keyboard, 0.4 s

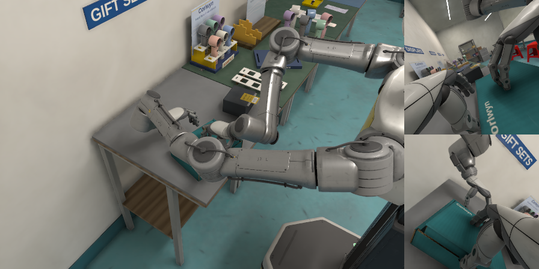R 46 880 798, -9 99 11, -66 -14 74, 82, tips 11 5 135, 25 101 136, 6 105 135, -11 101 131. L -48 894 901, 39 91 12, -60 35 -72, 60, tips 12 -13 134, 25 -88 135, 7 -89 135, -12 -89 131. Base. Camera 963, 0 71 70, 100 0 0

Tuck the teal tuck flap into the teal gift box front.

R> d2 f8 s3 k2 l2 x20 thumb 0 15 -1 index -1 -9 0 middle 0 -5 -1 ring 0 -1 0
